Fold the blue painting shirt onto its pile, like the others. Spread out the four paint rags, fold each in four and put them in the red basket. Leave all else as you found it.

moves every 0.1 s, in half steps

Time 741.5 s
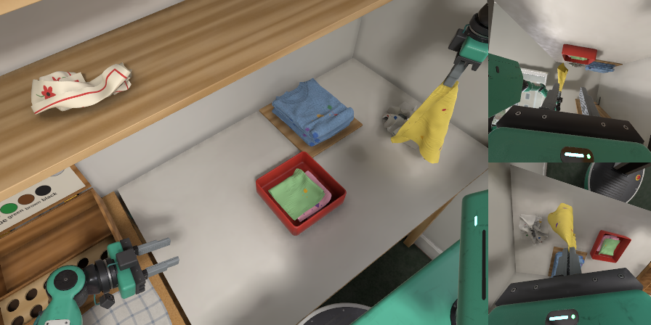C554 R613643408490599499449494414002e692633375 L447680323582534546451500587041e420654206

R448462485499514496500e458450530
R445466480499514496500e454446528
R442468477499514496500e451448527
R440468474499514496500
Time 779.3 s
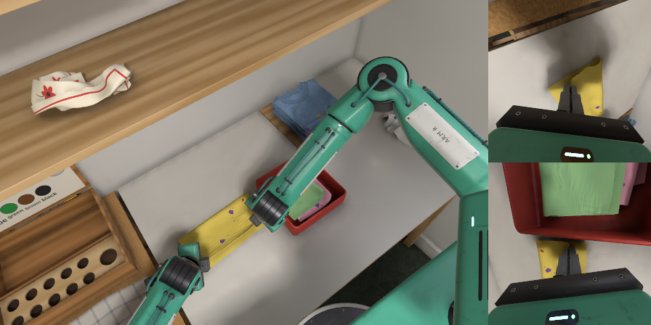C554 R496728367488592538567536435002e568628391 L453728334501587549490451587002e417667222

hold
hold
R503502498 L503500493
R505502497500500500510 L502500489500500500510
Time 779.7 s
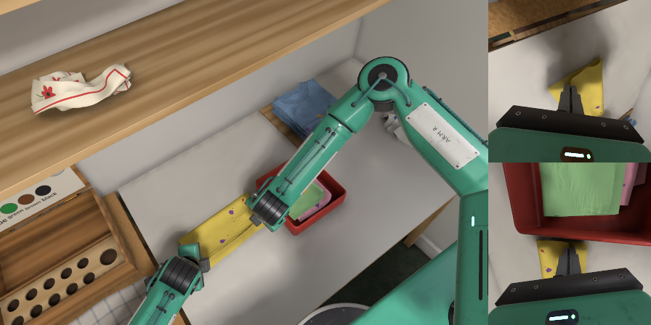C554 R496728367488592538567536435002e568628391 L453728334501587549491451587002e417667222

R507502495500500500506 L502500489500500500505
R508500497500500500505 L503500493500500500507
R511496495 L503498490
R515490490500500500519 L504490485500500500518
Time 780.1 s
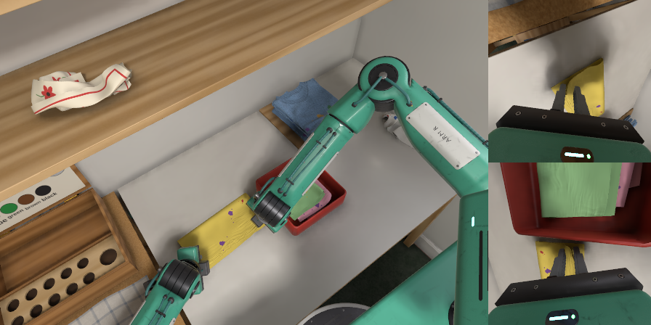C554 R498728366488592538567536435017e568628391 L453727332502587549490451587016e418666220

R519474482497502500500 L505474477496504501500
R521460481493506500504 L503462473490508500504
R515458487486510500500 L505460482483512497500
R510462493481514501504e531484512 L508466494475516496504
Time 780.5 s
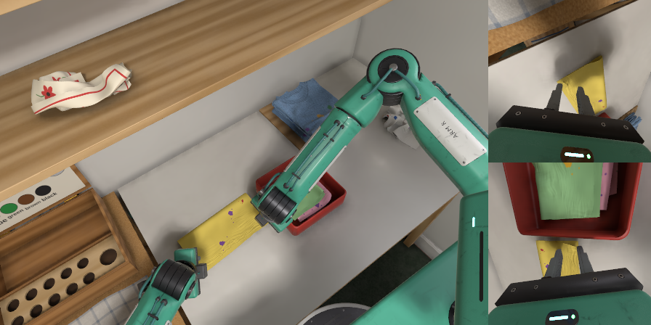C554 R501721363490594533564532430030e572624393 L453720327504590543495458590029e418663217

R506470498478516501500e528492512 L511474502472520495500
R503478498478518501500 L508478501473520497500
R502488496484522502500 L508486501479518498500
R502494496491526504500 L508492504487516499500
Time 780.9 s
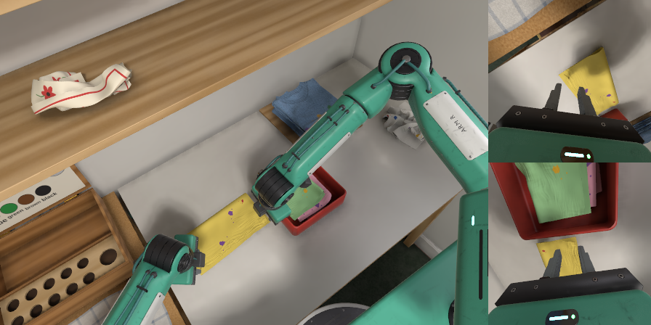C554 R501716363493598521553521418034e578624395 L455716328512596524507475597033e416663227

R502496496493530507500 L506496508492516499500
R500498497495532506503 L505496511493516500503
R499498496495534506500 L506496515493516500500
R497498495495534506500e496498498 L505496518493516500500
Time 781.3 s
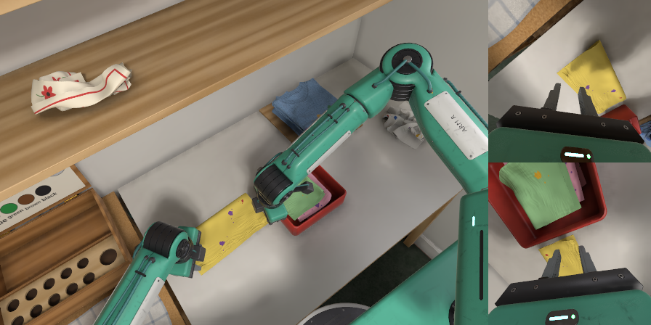C554 R501715362493598518531519407037e579625396 L456715330514598517519481596036e415663234

R497498495495532506500 L504496519494516499500
R495498493496532508500 L504496519496516501500
R494500492496532508500 L503498522494516502500
R491500491495532506500 L503498525493516500500
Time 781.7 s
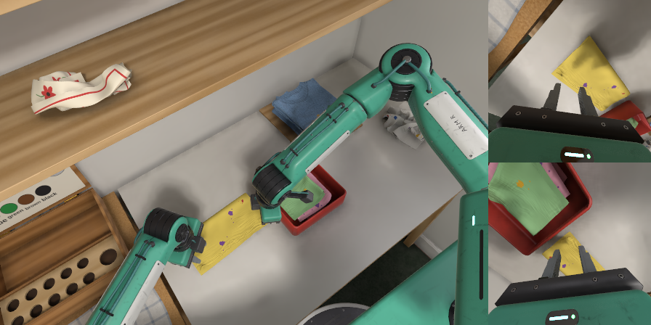C554 R500714361492598517507517402037e578625396 L456714334516598510530485594036e415664241

R491500491495534506500 L501498529493514500500e500494549
R490500490496532505500 L499498530493514500500
R489498488496532505500 L500496532494516502500
R487498489495532506500e488498494 L500498532496516501500
